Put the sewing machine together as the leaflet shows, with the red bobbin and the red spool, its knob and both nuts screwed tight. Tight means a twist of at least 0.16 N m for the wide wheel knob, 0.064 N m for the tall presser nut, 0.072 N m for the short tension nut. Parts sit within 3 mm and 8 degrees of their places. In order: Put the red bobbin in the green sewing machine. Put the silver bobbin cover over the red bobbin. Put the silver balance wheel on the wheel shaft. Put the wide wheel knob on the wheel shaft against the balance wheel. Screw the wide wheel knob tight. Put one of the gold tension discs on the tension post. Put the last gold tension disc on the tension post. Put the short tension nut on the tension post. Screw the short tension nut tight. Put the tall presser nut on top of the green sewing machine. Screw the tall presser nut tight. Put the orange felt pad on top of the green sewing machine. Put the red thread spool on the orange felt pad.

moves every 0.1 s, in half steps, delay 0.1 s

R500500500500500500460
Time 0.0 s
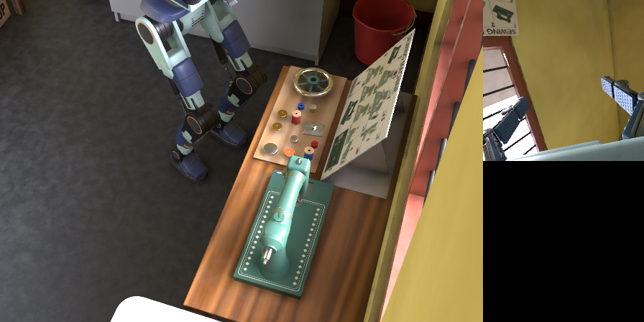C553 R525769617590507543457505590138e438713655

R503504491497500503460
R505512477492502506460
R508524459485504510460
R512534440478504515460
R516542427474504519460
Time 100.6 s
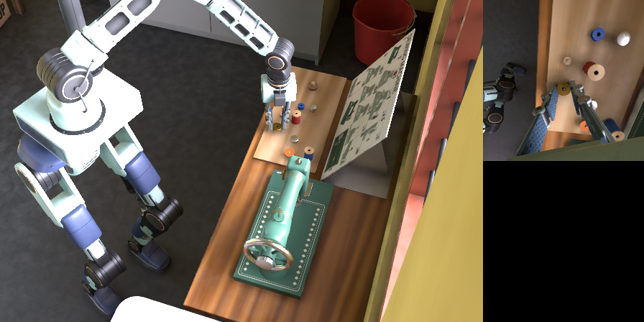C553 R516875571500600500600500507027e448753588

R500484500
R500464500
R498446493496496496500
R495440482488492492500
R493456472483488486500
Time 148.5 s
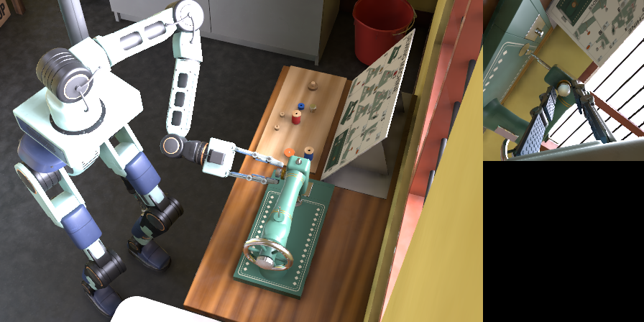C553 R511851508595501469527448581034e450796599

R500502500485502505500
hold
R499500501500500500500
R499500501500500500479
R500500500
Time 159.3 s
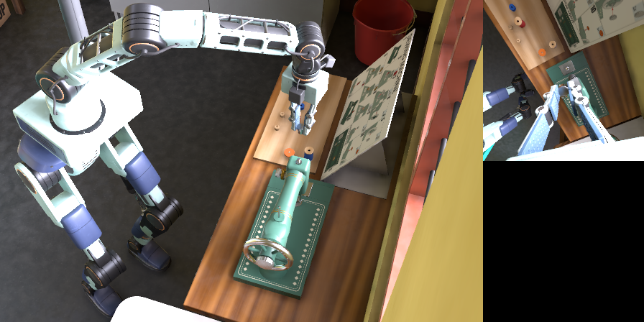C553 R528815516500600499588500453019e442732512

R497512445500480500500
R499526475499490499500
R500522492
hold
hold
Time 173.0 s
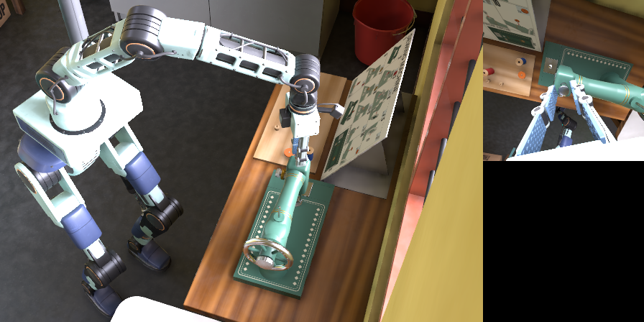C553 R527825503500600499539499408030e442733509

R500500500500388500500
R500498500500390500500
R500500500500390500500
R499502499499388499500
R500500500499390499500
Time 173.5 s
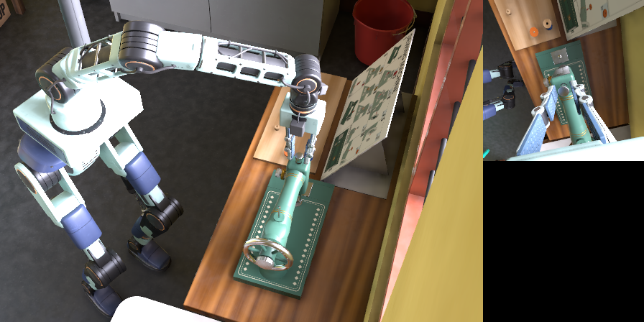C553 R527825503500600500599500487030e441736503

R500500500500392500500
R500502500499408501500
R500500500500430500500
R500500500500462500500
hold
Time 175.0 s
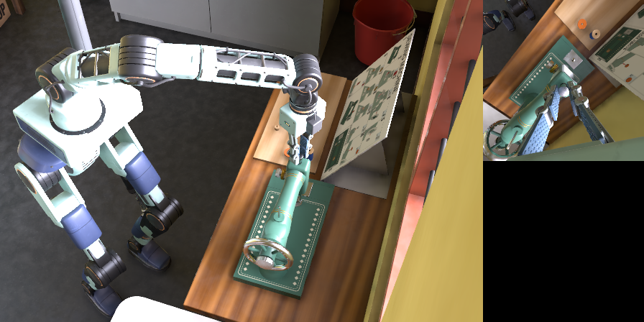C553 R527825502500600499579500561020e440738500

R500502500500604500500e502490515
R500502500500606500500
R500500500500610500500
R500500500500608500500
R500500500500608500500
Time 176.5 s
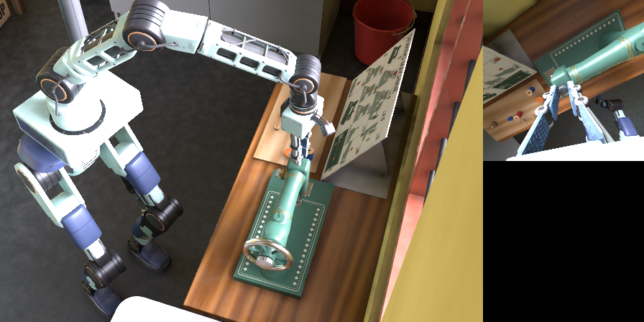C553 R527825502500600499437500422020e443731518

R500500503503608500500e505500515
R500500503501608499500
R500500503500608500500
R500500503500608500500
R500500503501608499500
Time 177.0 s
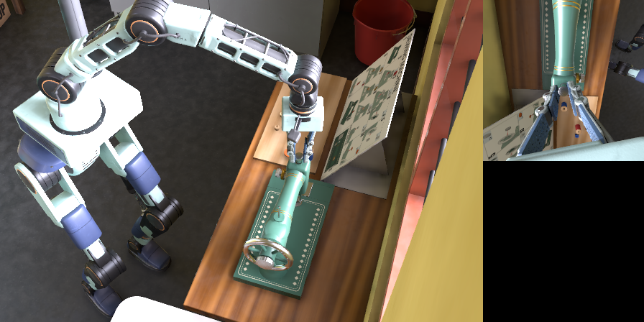C553 R527825502500600499401500512020e445731523

R503500503501606499500
R503500503500606500500
R503500503500608500500
R503500503501600499500
R503500503501562499500
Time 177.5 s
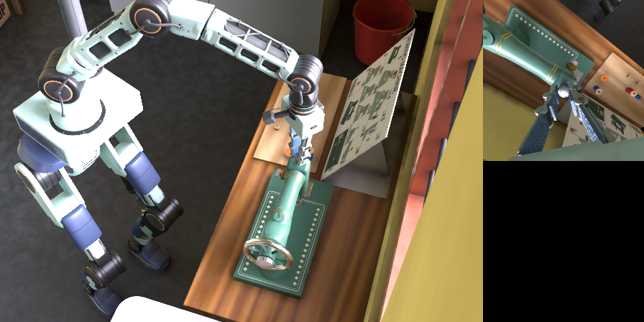C553 R526825502500600499458501591020e446731530

hold
R503500503500502500500
hold
hold
R503500503500498500515
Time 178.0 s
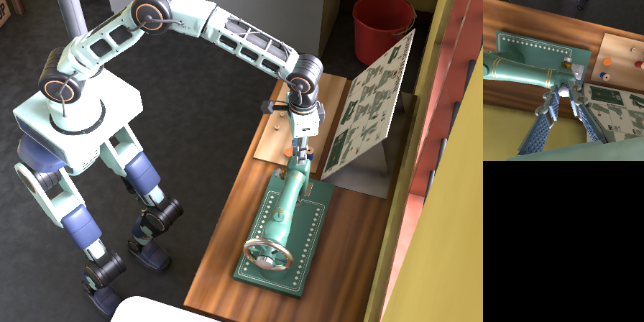C553 R526825502500600499485501599020e447731532

R503500503500498500510
hold
hold
R500500497500492500500
R500500497500454500500
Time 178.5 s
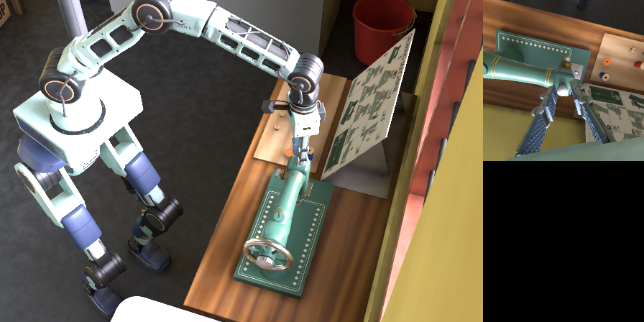C553 R527825503500600499484501599030e447731532

R499500499500412500500
R500500500500392500500
R500500500500388500500
R500500500500388500500
R499500499500390500500
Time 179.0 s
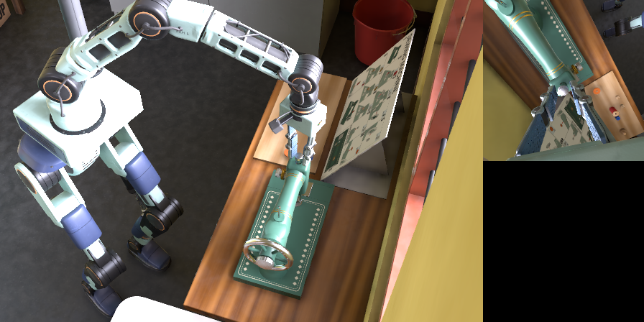C553 R527825503500600500410500543030e445731526

R500500500500390500500e492500471
R500500500500392500500
R500500500500388500500
R500500500500390500500
R500500500500388500500
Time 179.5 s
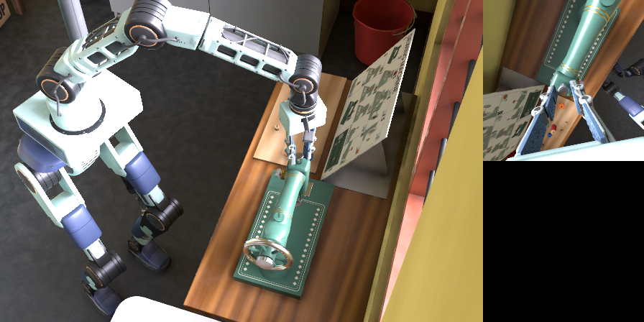C553 R527825503500600500412500452030e444731520

R500500500500392500500
R500502500500390500500
R500500500500388500500
R500500500500390500500
R500500500499392499500
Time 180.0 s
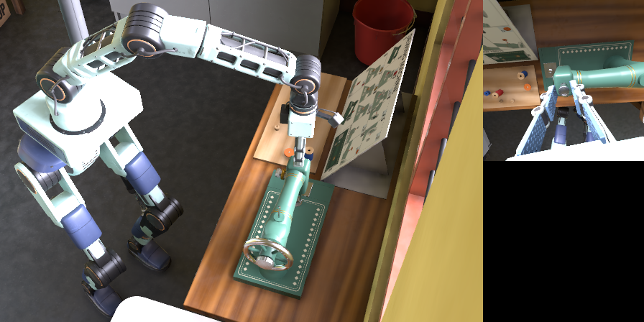C553 R527825502500600500497500400030e443732514

R500500500499390499500
R500500500500390500500e495512470
R500502500499392501500
R499500499499392501500
R500500500500388500500
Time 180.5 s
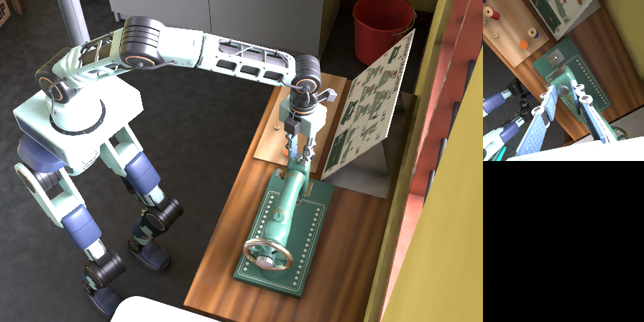C553 R527825502500600499584499446030e441734507

R500500500500388500500
R500500500500390500500
R500500500500394500500
R500502500500408500500
R500500500500428500500
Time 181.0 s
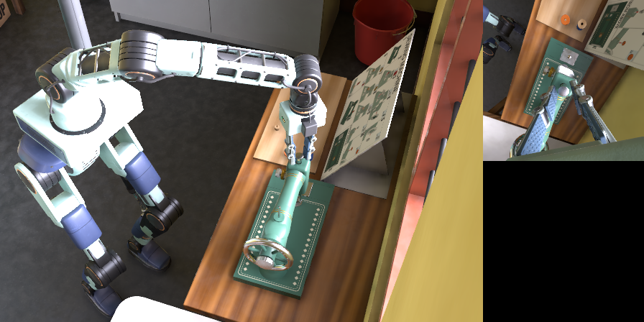C553 R527825502500600499590500543030e441738501

R500500500500458500500
hold
hold
R499500501500500500480
hold
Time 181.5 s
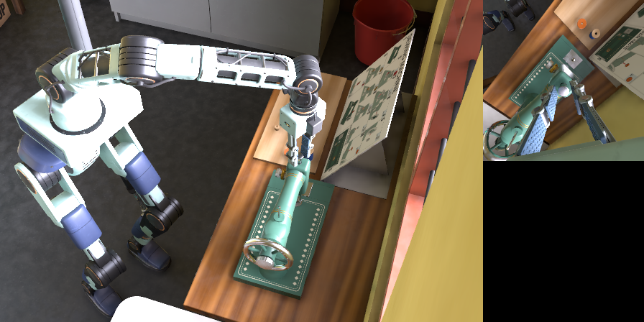C553 R527825502500600499576500565029e440739499

hold
hold
hold
hold
R500500500500508500500
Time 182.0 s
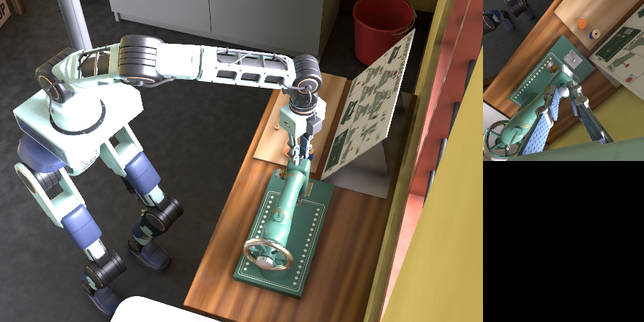C553 R527825502500600499576500565020e440739499

R500500500500544500500
R500500500500582500500e500492511
R500500500500602500500
R500500500500606500500
R500500500500604500500
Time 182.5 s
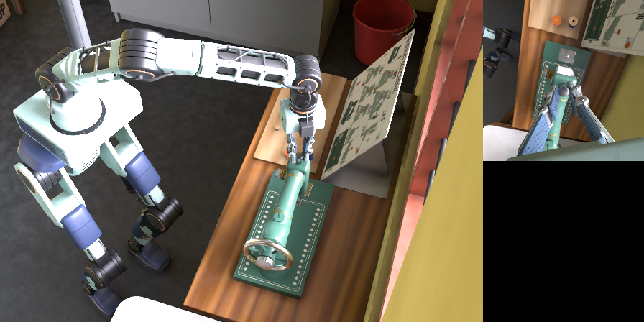C553 R527825502500600499600500500020e441736503

R500500500500606500500
R500500500500602500500
R500500500500604500500
R500500500500604500500
R500500500500604500500
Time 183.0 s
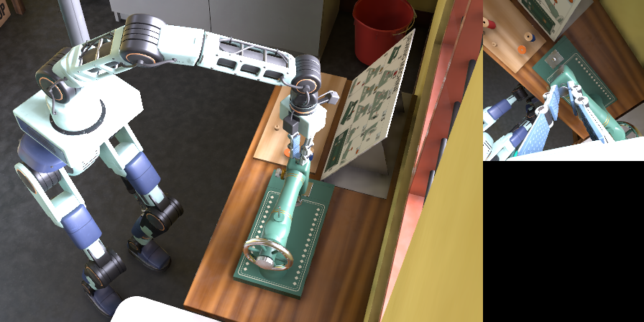C553 R527825502500600499563499422020e442734508

R500500500500604500500
R500500500500602500500
R499500501501602499500
R499500501501604499500
R499500501500606500500e503496517
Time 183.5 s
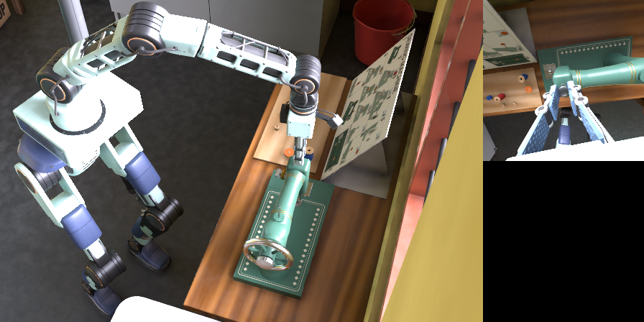C553 R527825502501600499461500408020e443731516

R500500503500604500500
R500500503503604500500
R500500503501604501500
R500500503500604500500
R500500503500604500500
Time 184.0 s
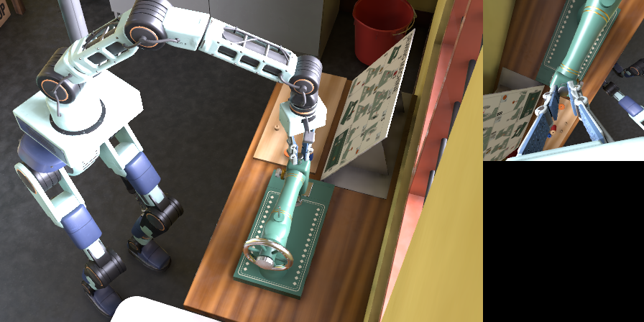C553 R527825502500600499404500472020e444731520

R501500501500604500500
R501500501501602499500
R501500501501604499500
R503500503500598500500
R503500503500562500500
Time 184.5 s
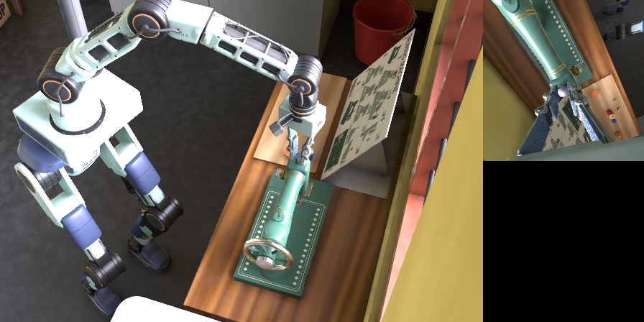C553 R527825502500600500423500564020e446731526

R500500500500522500500
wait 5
R497500497
hold
hold
R497500497500514500500
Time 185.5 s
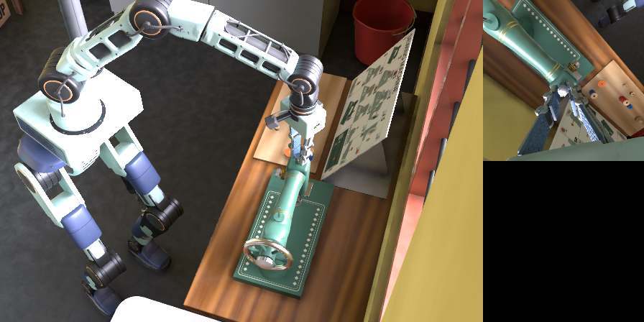C553 R527825503500600500436500576019e446731528

R497500497500526500500
R499500499499520501500
R499500499499510501500
hold
hold
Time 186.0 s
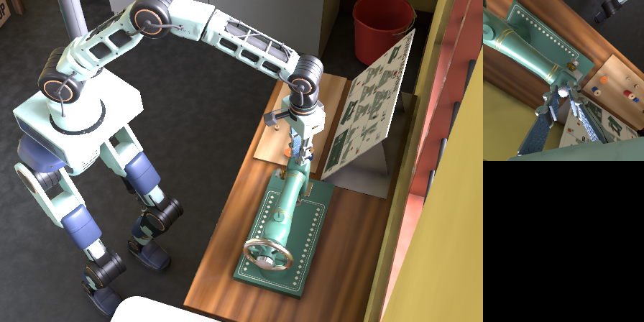C553 R527825502500600500445500584019e446731529

R499498499500502500514
R499498499500502500511
hold
hold
hold
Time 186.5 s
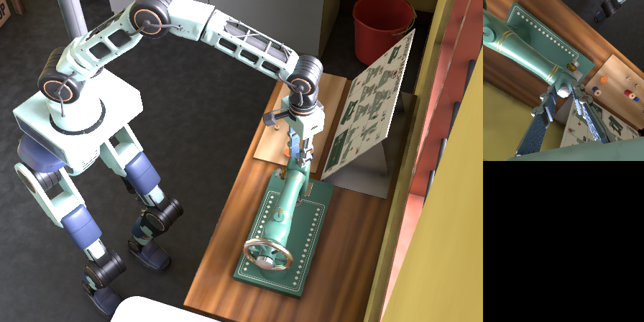C553 R526825502500600500446500584030e446731529

hold
hold
hold
R501502501
hold
R501500501
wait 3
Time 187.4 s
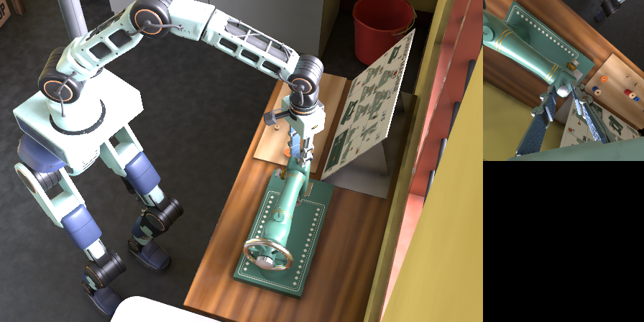C553 R527825502500600500446500584030e446731529

R500500500500454500500
R500500500499408499500
R500500500499390499500
R500500500500388500500
R500500500500388500500
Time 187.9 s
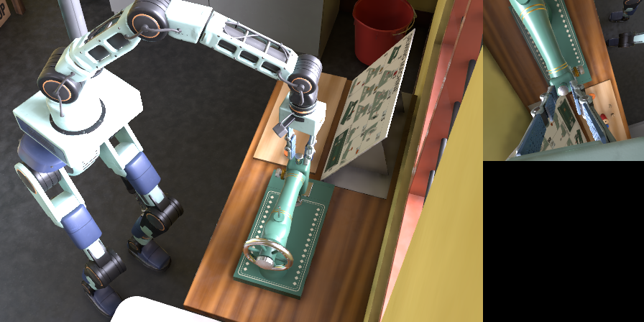C553 R527825503501600499403501524030e445731524

R499500499500390500500
R499500499499392501500
R500498500499400501500
R500482500500434500500
R500466506500476500511
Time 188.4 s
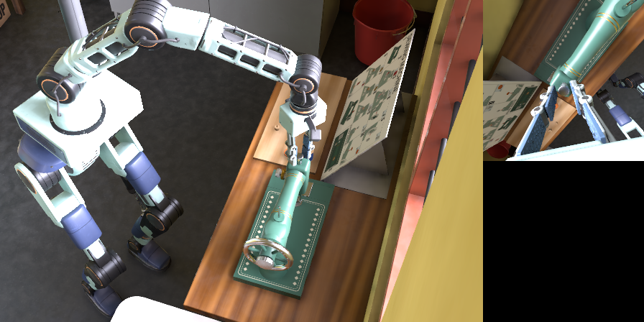C553 R527825502500600499419500442030e444731520

R501464534498490496500e483480509
R501476564494486492500
R499496586491478489500
R499522598490474488500
R499552589491472486500
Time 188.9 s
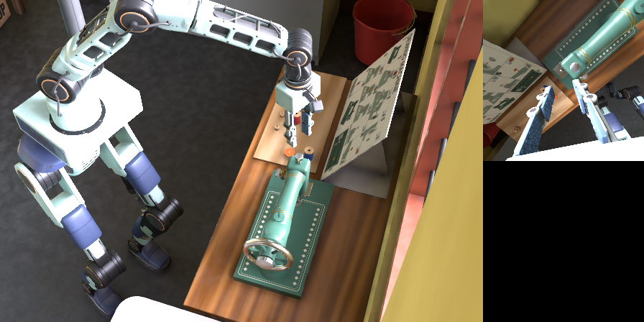C553 R527820517507600495430502428041e439725524

R497572571491472486500
R494586560490472485500
R493592557490472485500
R492592555491472486500
R493592554491474486500
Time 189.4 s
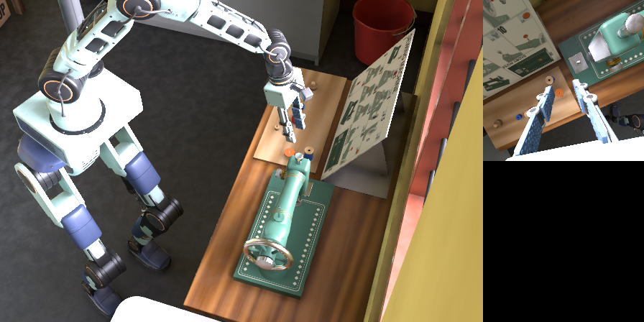C553 R526841536523597489452502412041e438723534

R495590547490476488500
R496582540493480490500
R497564524496488493500
R497544509
R499524501
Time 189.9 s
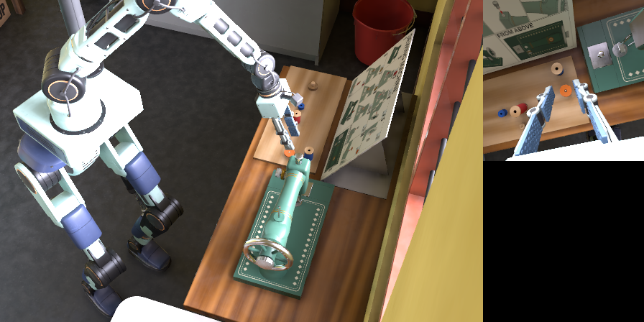C553 R524862546533594488468499405041e445729546

hold
R501500499500498500500
hold
R500500500500500500500
hold
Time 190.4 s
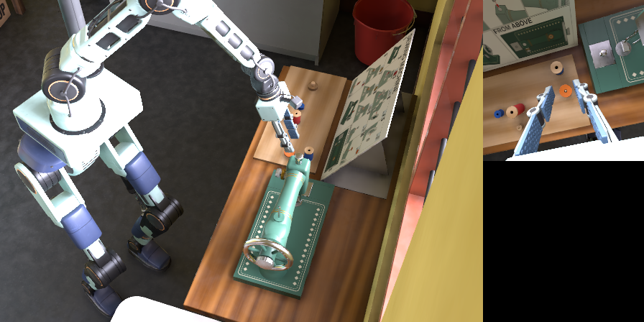C553 R525864546533594488469499405041e447730547

R500502500
R499514499
R497530500
R496542502
R497546503
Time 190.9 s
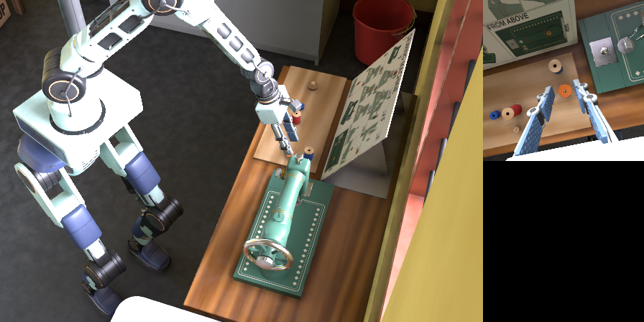C553 R524869546533594488469499405041e448732548

R499538501
R499524501
R497512500
hold
hold
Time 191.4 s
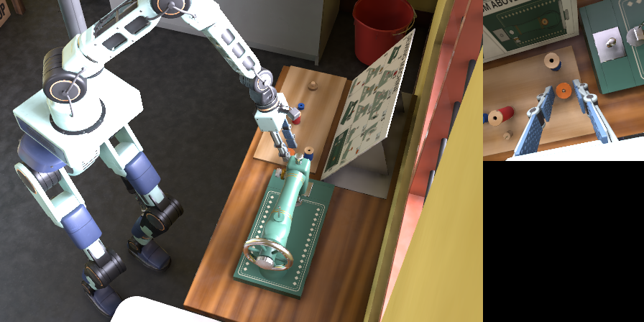C553 R524876546533594488469499405041e452737552

R500500500500500500479
hold
hold
hold
hold
